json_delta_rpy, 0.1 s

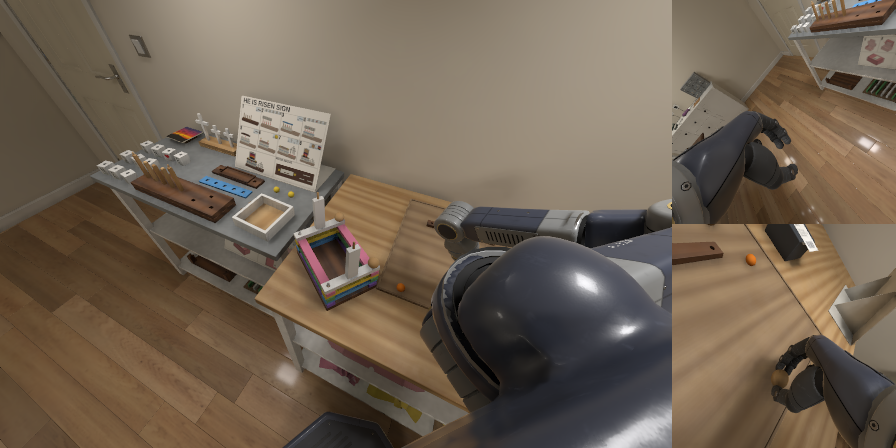R 192 -515 50, 1 19 -98, -73 -67 -14, 22, tips 15 27 124, 24 64 125, 7 64 125, -10 40 60, -21 40 54. L 386 409 251, 0 0 -100, -99 -17 0, 32, tips 15 -23 124, 23 -70 125, 7 -70 125, -10 -40 66, -22 -39 59. Base. Head -34 46. Camera 98 -46 651, 57 -39 -72, -56 -83 0

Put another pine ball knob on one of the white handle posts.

{"right": {"position": {"x": 15.1, "y": 11.3, "z": 7.9}, "rotation": {"roll": 0.0, "pitch": 0.0, "yaw": 9.3}, "grip": 0.07, "ring": {"ring_x": 0.1, "ring_y": 0.1, "ring_z": -1.4}, "little": {"little_x": -0.3, "little_y": 0.8, "little_z": -1.0}}, "left": {"grip": 0.34}}
